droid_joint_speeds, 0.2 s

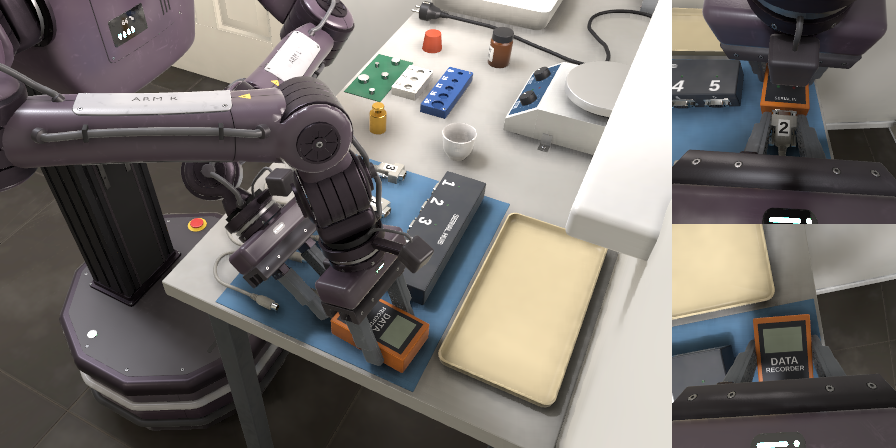R joints 102 36 -107 81 -68 -5 -39, 638 -216 780, 35 -4 -94, -11 -99 0, 60. L joints 64 -11 -77 74 -49 -78 -58, 555 -207 785, 80 -9 -60, -12 -99 -1, 30. Torso joints 542. Camera 811 -613 1404, -36 60 -71, 87 48 -3

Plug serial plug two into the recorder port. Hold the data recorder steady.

[-0.01, -0.01, 0.00, -0.03, 0.01, 0.01, -0.02, 0.55, -0.04, 0.01, 0.00, 0.08, -0.04, -0.09, 0.02, 1.00, 0.000]
